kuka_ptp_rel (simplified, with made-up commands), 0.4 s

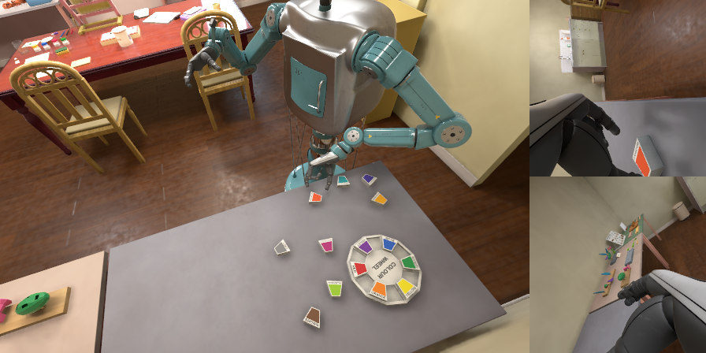R joints 21 37 4 139 56 -65 100, 465 -175 406, 32 94 -14, 92 -34 -20, 96, tips 15 -12 123, 21 106 124, 4 106 125. L joints -27 55 -29 138 -31 -48 12, 308 262 57, 55 43 -72, -62 78 0, 40, tips 15 -9 124, 15 -84 126, 6 -44 74. Torso joints 332. Base. Camera 733 652 867, -29 -54 -79, -80 59 -11

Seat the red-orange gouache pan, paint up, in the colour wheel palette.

L: PTP_REL {A1 0.64, A2 0.02, A3 0.14, A4 -1.21, A5 0.45, A6 0.93, A7 0.28}
L: GRIP(39.3)
